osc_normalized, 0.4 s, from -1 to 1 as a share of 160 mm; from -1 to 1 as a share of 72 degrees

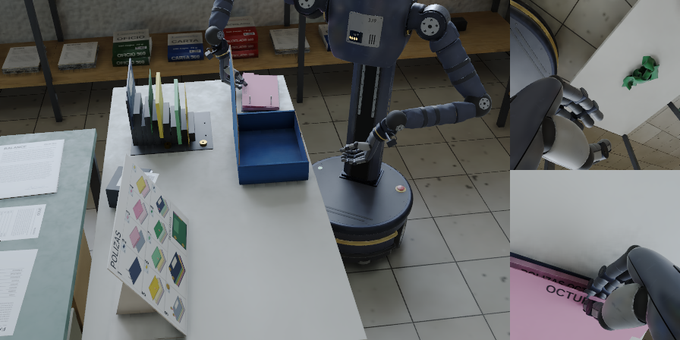R 242 -428 838, -11 86 -51, 6 -50 -86, 0, tips 15 41 124, 22 53 126, 5 53 126, -12 54 121, -28 62 109. L 389 42 737, 33 -92 -21, 7 -20 98, 24, tips 15 -28 124, 21 -66 125, 4 -66 125, -12 -67 122, -28 -69 109. Base. Camera 2092 494 2046, -71 -34 -62, -42 91 -2

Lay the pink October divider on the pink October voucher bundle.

[-0.030, -0.068, 0.010, -0.007, -0.004, 0.001, 0.91, 0.000, -0.104, 0.034, 0.005, 0.081, 0.027, 0.000, 0.041, 0.007, -0.005, 0.043, 0.006, 0.000, 0.034, 0.000, 0.000, 0.000, 0.000, 0.000, 0.000, 0.000, 0.50, 0.000, 0.000, 0.000, 0.000, 0.000, 0.000, 0.000, 0.000, 0.000, 0.000, 0.000, 0.000, 0.000, 0.000, 0.000, 0.000, 0.000, 0.000]
